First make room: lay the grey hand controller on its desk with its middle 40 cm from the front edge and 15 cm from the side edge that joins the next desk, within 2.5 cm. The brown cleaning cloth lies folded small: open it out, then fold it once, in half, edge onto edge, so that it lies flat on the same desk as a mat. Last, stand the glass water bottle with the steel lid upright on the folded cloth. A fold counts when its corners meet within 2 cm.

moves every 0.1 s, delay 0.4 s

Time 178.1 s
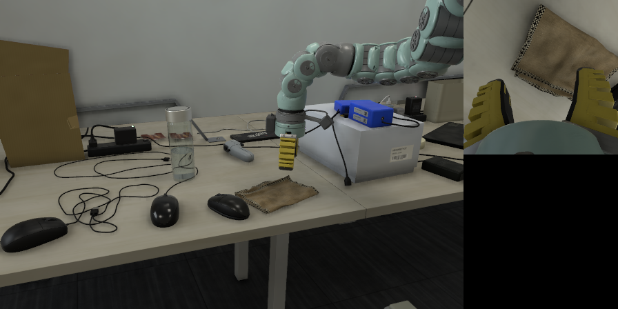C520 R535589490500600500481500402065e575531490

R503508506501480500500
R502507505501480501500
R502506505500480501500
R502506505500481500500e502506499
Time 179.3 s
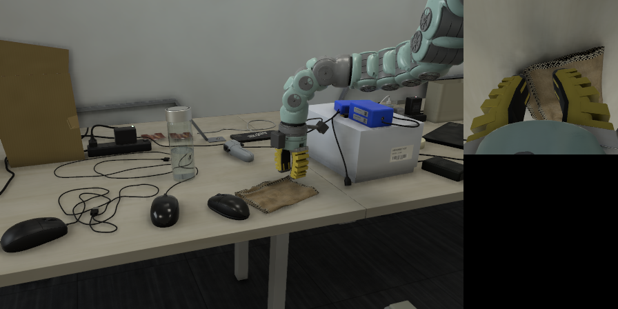C520 R538599497500600500556500417030e576535489

R500502501
hold
hold
hold
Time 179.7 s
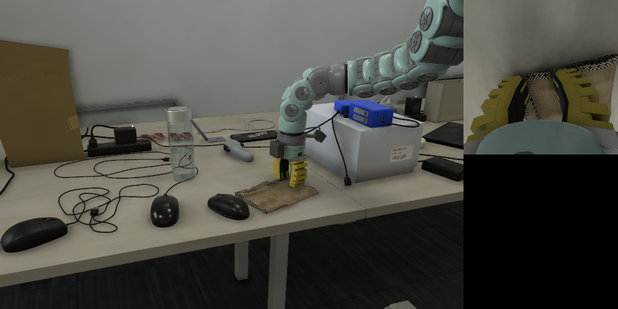C520 R537604497500600500556500417030e574538488

hold
R501501500500500500490
R501501500500500500490
R501502500500500500490
hold
R501501500500501500490
hold
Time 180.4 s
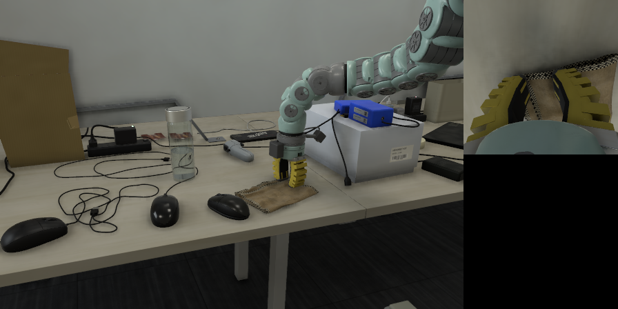C520 R537604497500600500557500418030e574538488

hold
hold
R500501500500500500497
hold
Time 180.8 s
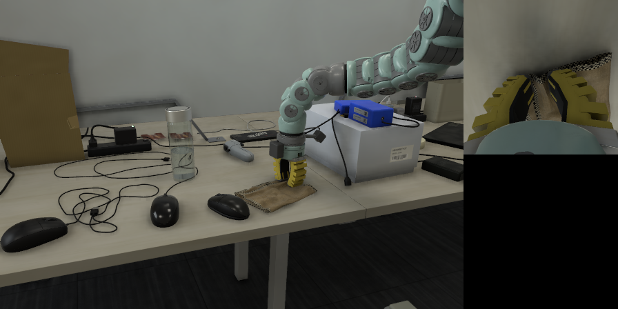C520 R537604497500600500556500417019e574538488

hold
hold
hold
hold
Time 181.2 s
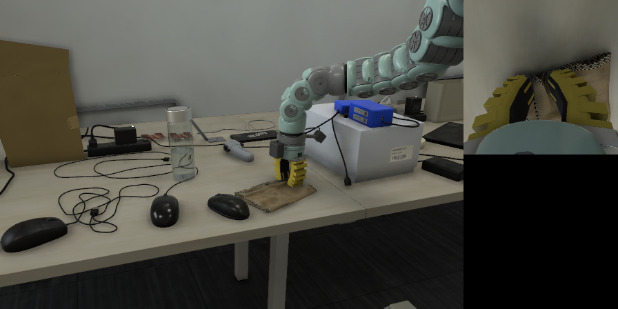C520 R537604497500600500556500417018e574538488

R500501500500500500512
hold
hold
hold
R501501499
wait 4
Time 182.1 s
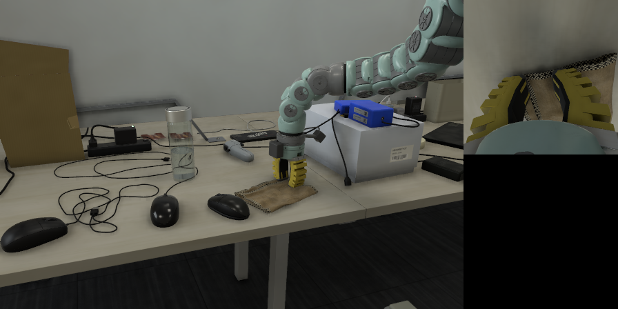C520 R537604498500600500556500417032e574538488

hold
R501499499
R501492499
R500484499500501500500
R498480499500503500500
R497480498500507500500
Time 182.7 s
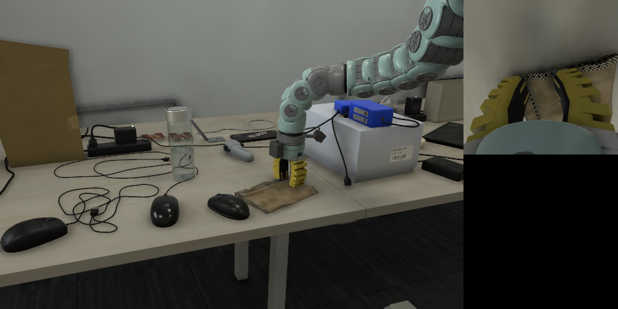C520 R537604497500600500556500417032e574538488

R497484496500513500500
R497487495500517500500
R496489495500519500500
R495489495499520500500
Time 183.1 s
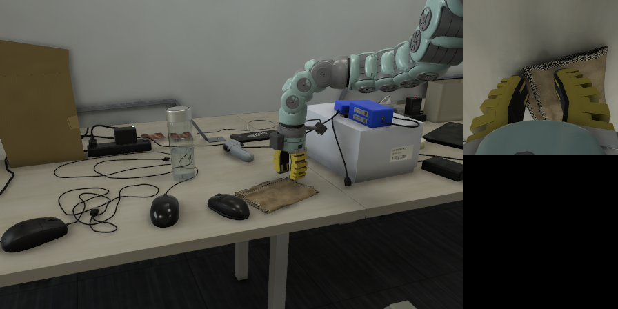C520 R537597497500600500552500415032e576535489

R495488494499520500500
R495489494500519500500
R496490495500518500500
R497492496500515500500
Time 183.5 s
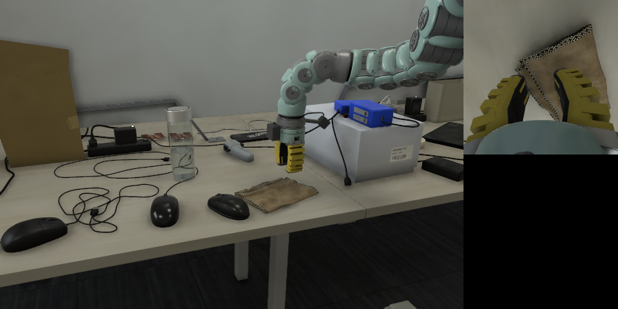C520 R535592495500600500529500404032e575533489

R498495497
R499498499500503500500
R500500500
hold
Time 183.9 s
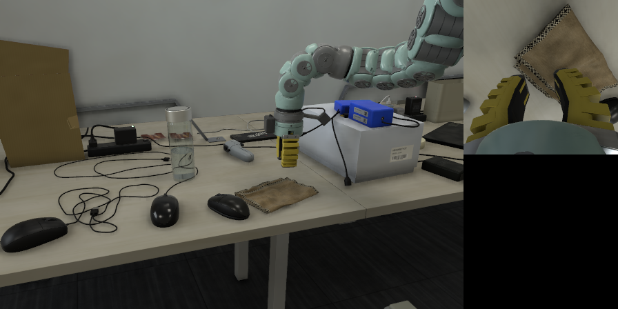C520 R534588493500600500507500400032e574533489

hold
hold
hold
hold
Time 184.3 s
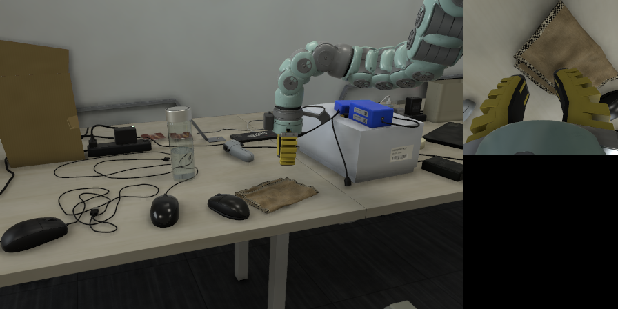C520 R533587492500600500502500400032e574533489

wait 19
R493495500500501502540
R484490501501504505540
R472481502502507509540e489490502
R464475502502509512540
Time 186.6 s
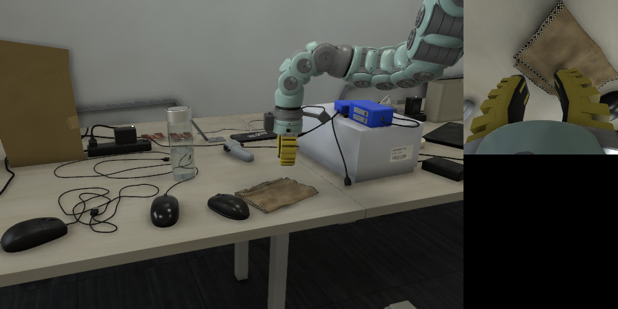C520 R533587492500600500502500400032e574533489

R457470502502510514540
R454469502503511515540
R453470503503512515534
R453472504503512515500
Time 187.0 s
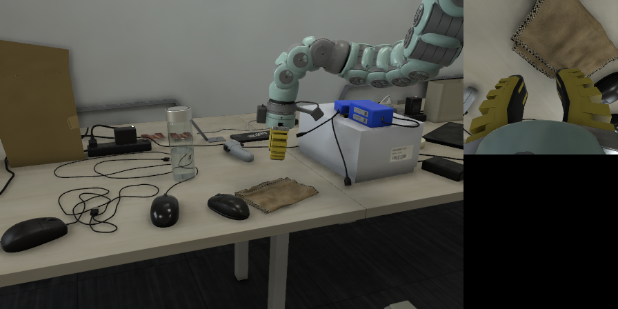C520 R524581493489599503494502400045e570530489

R454475507503511515500
R456480509503509513500
R458485512503508512500
R461489513502507511500
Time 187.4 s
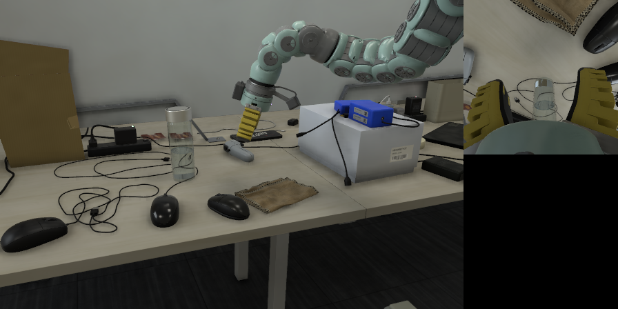C520 R505569494470595510477503403078e561526487

R470493511502506508500
R478496508502504506500
R489499504
R496500502
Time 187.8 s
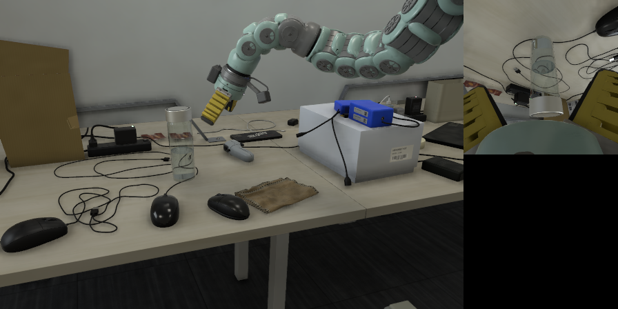C520 R488562498456588517465500406087e550523483

hold
hold
hold
hold
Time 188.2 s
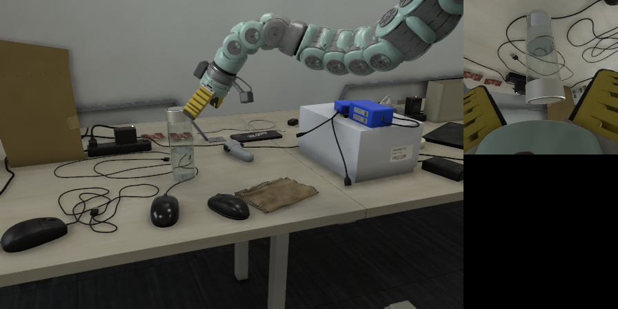C520 R482561500453586520462500408087e546522481

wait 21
R494501503
R487503506
R479504508
R476505510500501500500
R476506509
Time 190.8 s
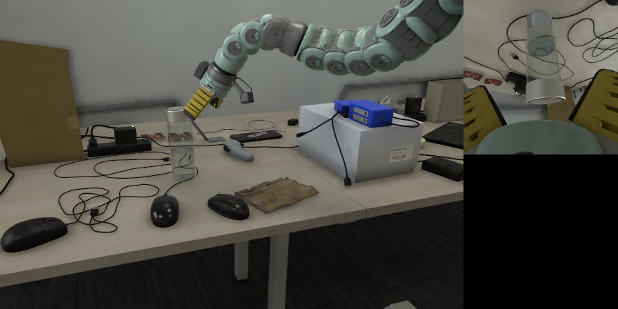C520 R482561500452586520462500408087e546522481

R477505509e471479496
R482503509
R486500506
R492500502501499500500
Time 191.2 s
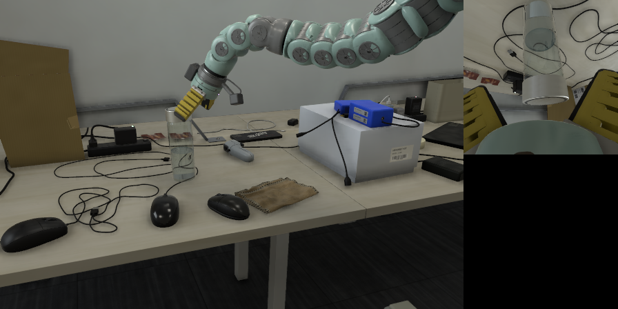C520 R475563504453586520461500408087e537518478

hold
hold
hold
hold
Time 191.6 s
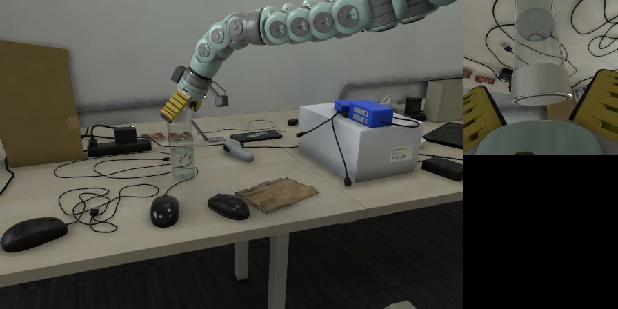C520 R467564507453586520461500408087e526508477

hold
hold
R500499500500500500463
hold
hold
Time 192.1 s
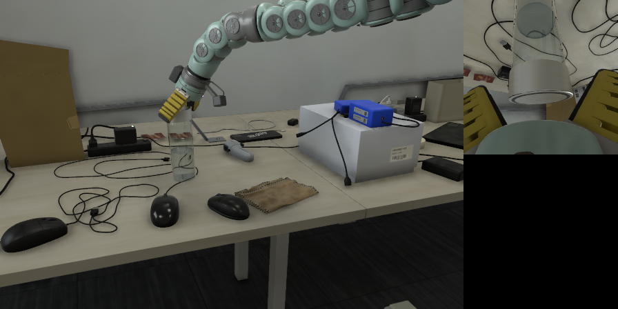C520 R466564507453586520462500408087e525507477

hold
R500500500
hold
hold
hold
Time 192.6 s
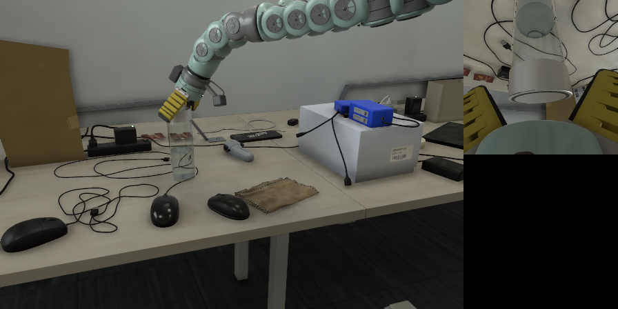C520 R466564507453586520462501408086e525507477

hold
hold
hold
hold
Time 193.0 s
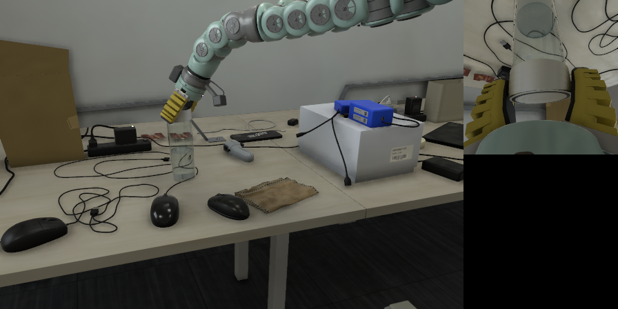C520 R466564507453586520462501408062e526507477

R499500500500500501500
hold
hold
hold
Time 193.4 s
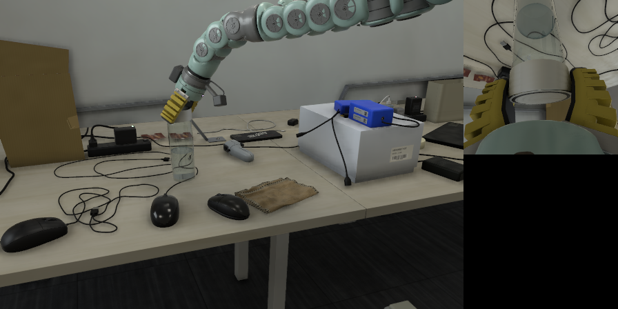C520 R466564507453586520462500408060e525507478

hold
hold
hold
R498500501
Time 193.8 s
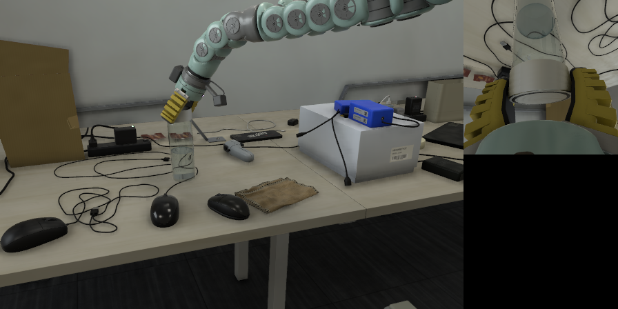C520 R466564507453586520462500408060e525507477

hold
hold
R500500500
hold
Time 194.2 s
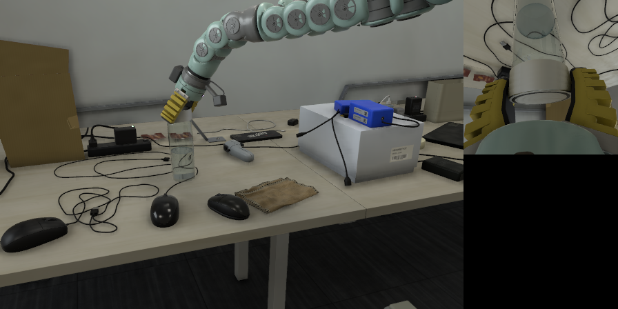C520 R466564507453586520462500408060e525507478

R500497500e499495499
R500490500e499487500
R499481500e499480500
R499473501e500475500
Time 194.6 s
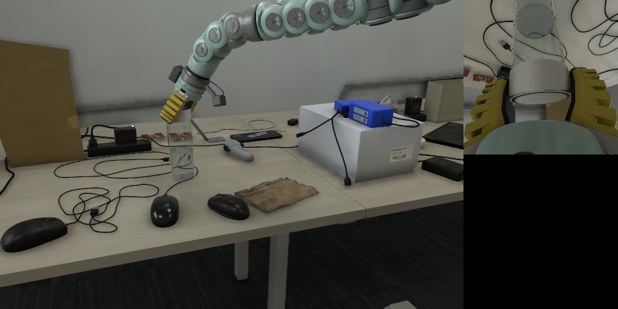C520 R466564507452586520462500408060e525507478

R499470501e500474499
R500473500e500476499
R499481500e500481500
R500491500
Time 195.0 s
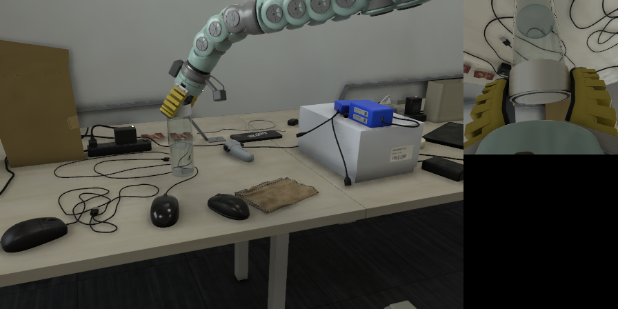C520 R466560507452586520462500408060e525502478

hold
R500499500
hold
hold
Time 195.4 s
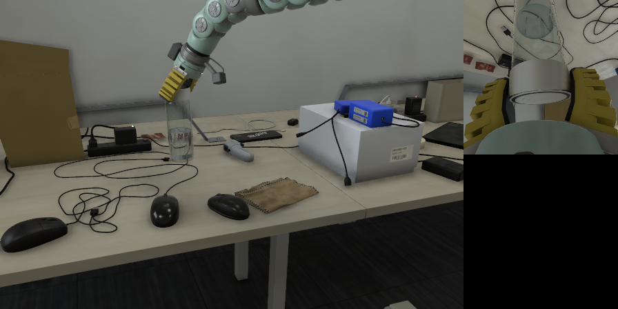C520 R466551507452585520462500408060e525492477

hold
hold
hold
hold
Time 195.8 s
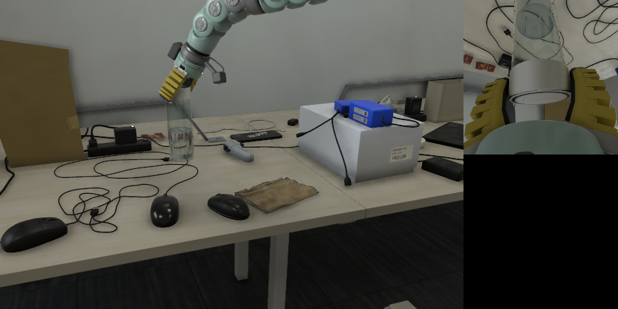C520 R466551507452586520462500408060e525493477

hold
hold
hold
hold
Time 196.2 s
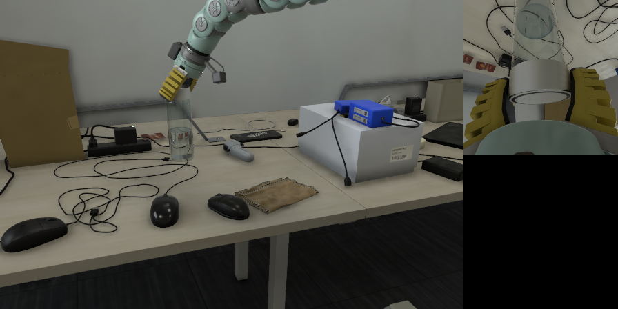C520 R466551507452586520462500408060e525493477

hold
hold
hold
hold
hold
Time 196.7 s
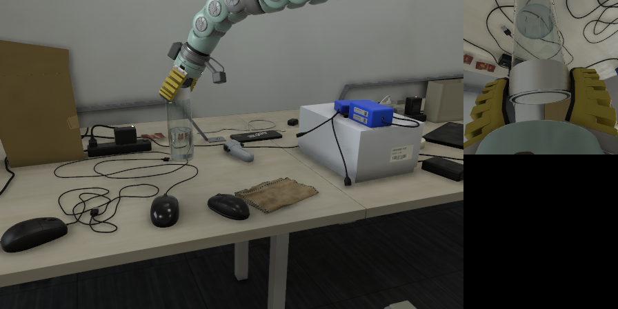C520 R466551507452586520462500408060e525493477

hold
hold
hold
hold
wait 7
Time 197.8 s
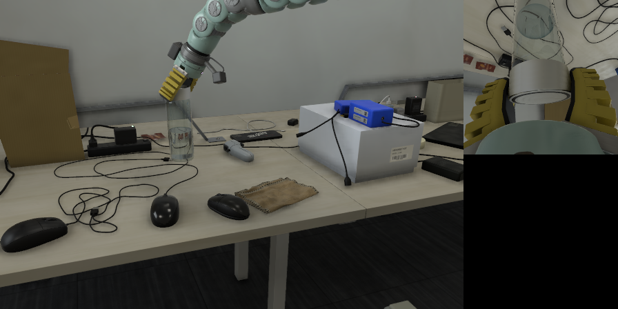C520 R466551507452586520462500408060e525493477

hold
hold
hold
hold
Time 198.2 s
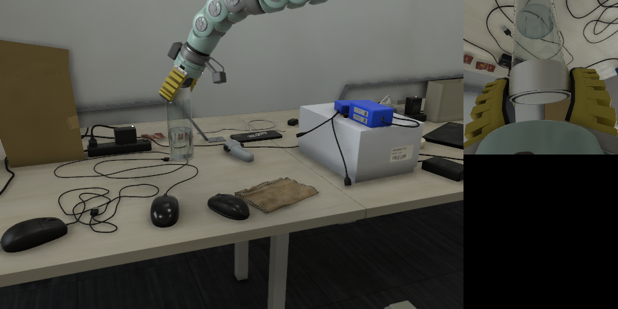C520 R466551507452586520462500408060e525493477

hold
hold
hold
hold
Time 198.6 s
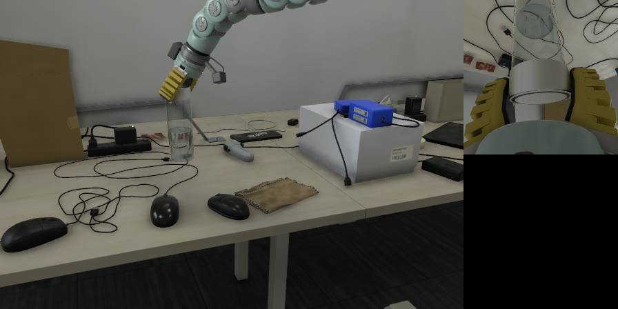C520 R466551507452586520462500408060e525493477

hold
hold
hold
hold
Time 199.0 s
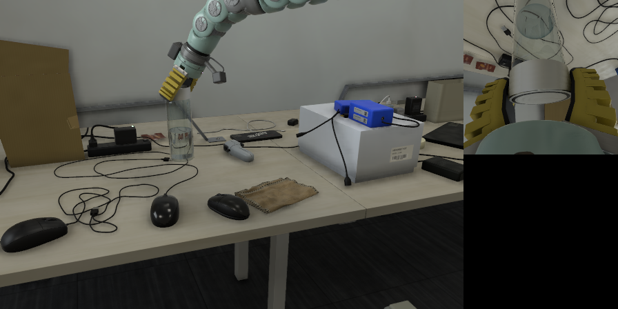C520 R466551507452586520462500408060e525493477

hold
hold
hold
hold
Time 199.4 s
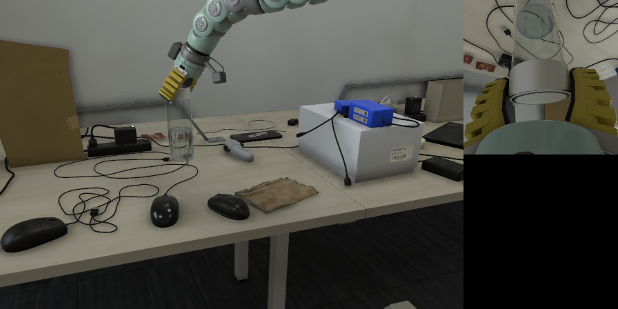C520 R466551507452586520462500408060e525493477

hold
hold
hold
hold
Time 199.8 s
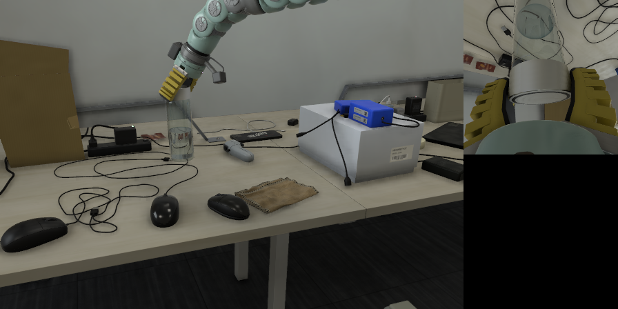C520 R466551507452586520462500408060e525493477

hold
hold
hold
R508500497
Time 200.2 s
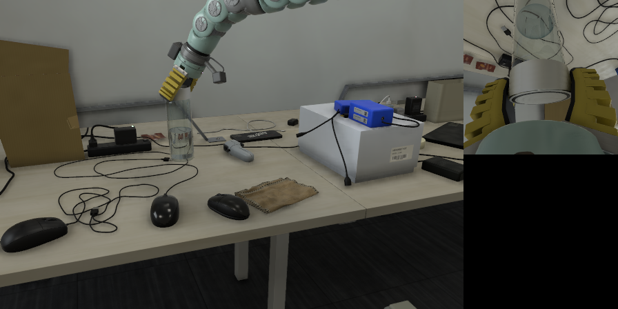C520 R466551507452586520462500408060e525493477

R516502495500501500500
R523503492
R524503493e530521495
R523500492501500501500e533517500
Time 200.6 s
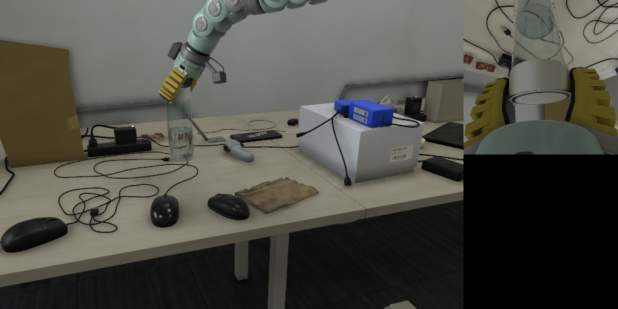C520 R466551507452586520462500408060e526494477

R523499493e535515509
R523500493501500501500
R523502492
R523503492
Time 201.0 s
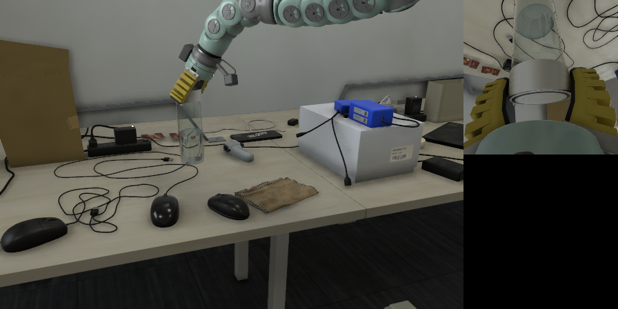C520 R474552504453586520461500408060e535501474

R525502493
R528502492500500501500
R531503490
R534504490
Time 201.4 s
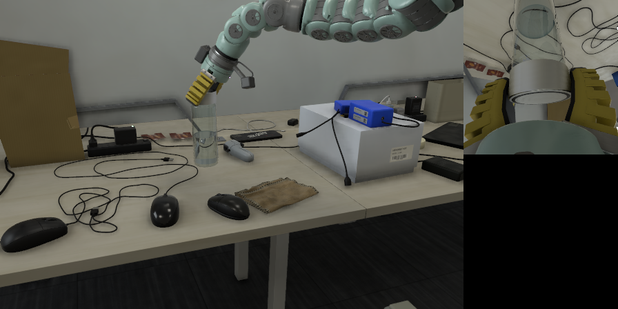C520 R484552500451585521462501408060e551507481

R536503490500501501500
R539504490e539512506
R540504488e539516501
R540504488500500501500e541520494
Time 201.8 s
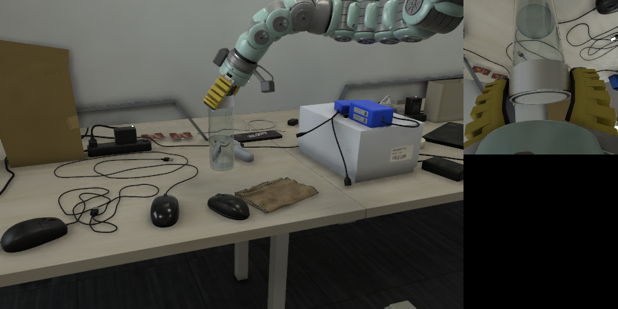C520 R494553496451584522462502407060e561508486

R541503488501500502500e543520488
R540503489e542520482
R535504490e537515482
R527506493e530509486
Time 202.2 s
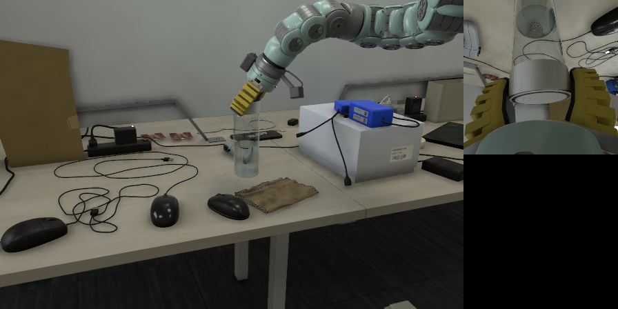C520 R510555490451584522462502407060e576512488

R520508495e523509486
R515510497500501501500e517512485
R507509498e510510489
R502509500
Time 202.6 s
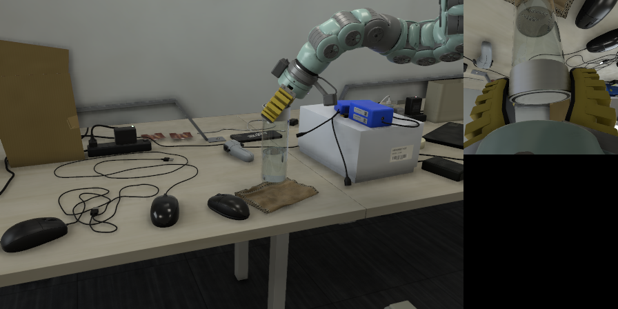C520 R526557484449583522463502407060e592519482

R500508500
R500507500
R500503501
hold
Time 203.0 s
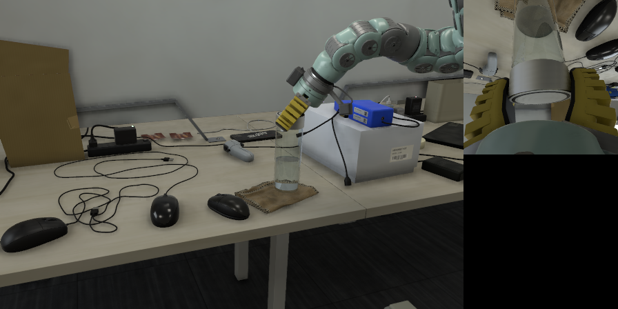C520 R533562483448583522462501408060e600523477

hold
hold
hold
R500502501501500500525
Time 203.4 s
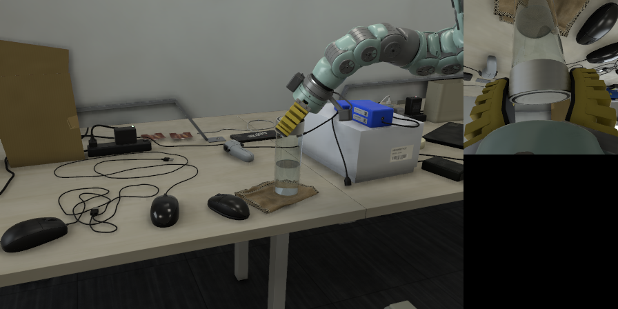C520 R533564483449583522462501407060e600524477

hold
hold
hold
hold
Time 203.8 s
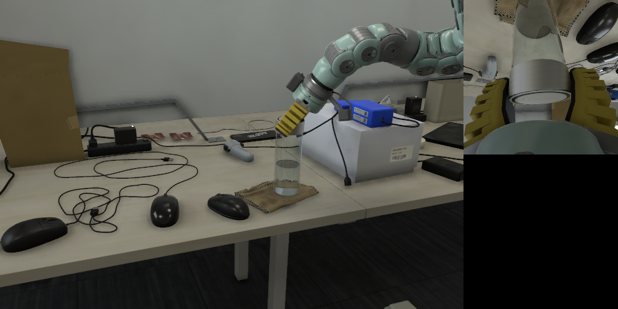C520 R533564483449583522462501408060e600524477

hold
hold
hold
hold
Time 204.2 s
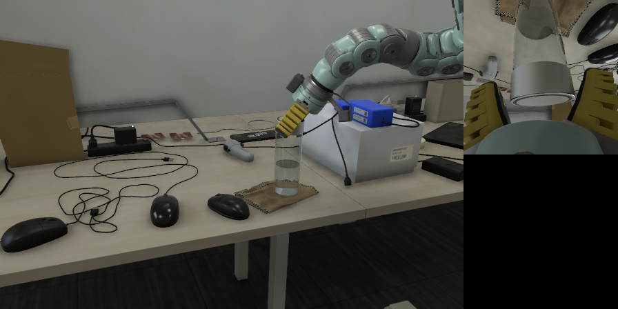C520 R533565483449583523462502408081e600524477

hold
R501499500
hold
hold
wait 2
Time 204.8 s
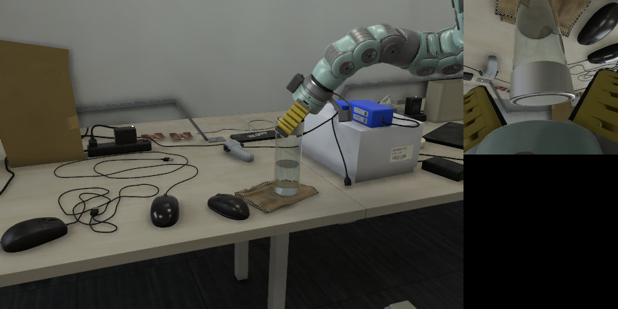C520 R533565483449583523462502408087e600524477

R500497499e500497500
R500491499e500490500
R500482500e500482500
R499475501e500477500
R500472501e499476500
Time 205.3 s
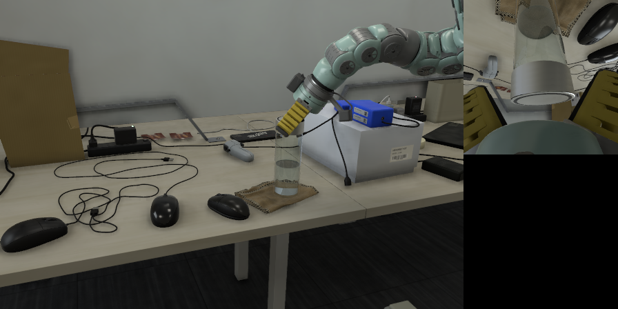C520 R533564483449583523462502408087e600524477

R500474500e500477500
R500478500e500479500
R500481500e500480500
R500480500e500479500
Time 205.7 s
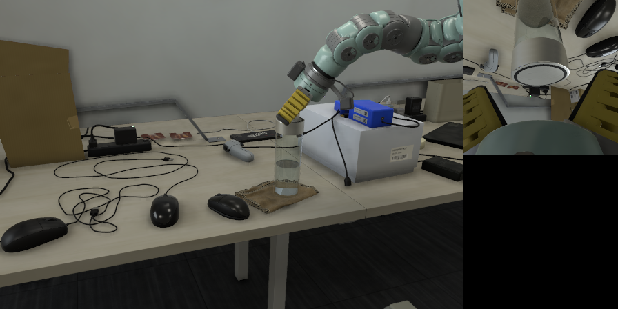C520 R533555483448583523462502408087e600515477

R500482500e500479500
R500488500e500483500
hold
hold
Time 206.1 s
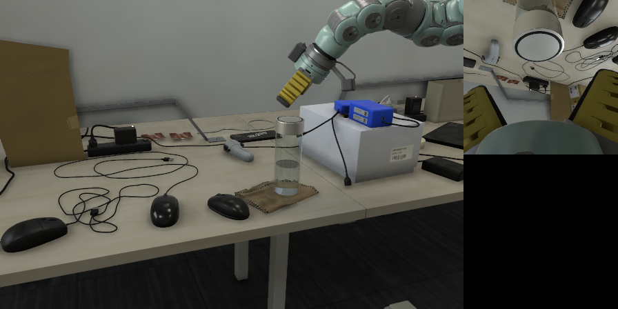C520 R533547483449583523462502408087e600509477

hold
hold
hold
hold
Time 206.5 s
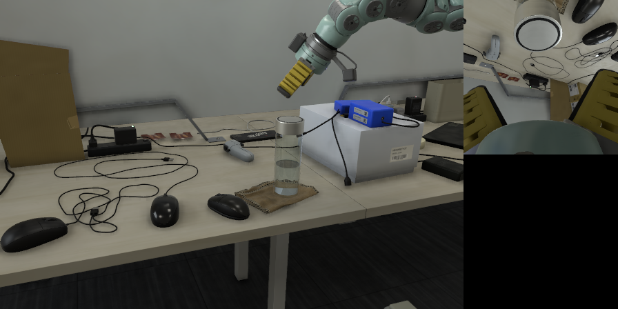C520 R533543483449583523462502408087e600502477

hold
R502503507497503495500
R503506513494505490500
R504508519491506486500
R505509520490507485500
R505509522490507484500
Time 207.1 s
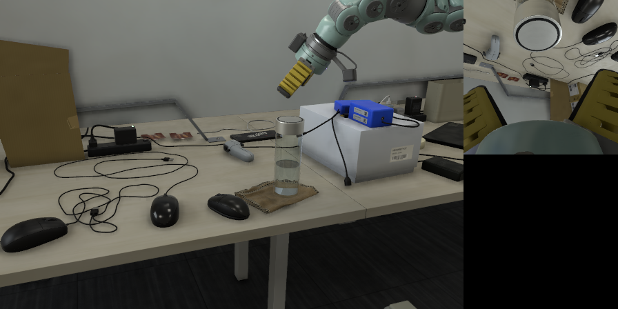C520 R533544483451584522461502408087e599502477

R505509522491507484500
R504509521490507483500
R505509521490507483500
R504508519491506485500e474492517
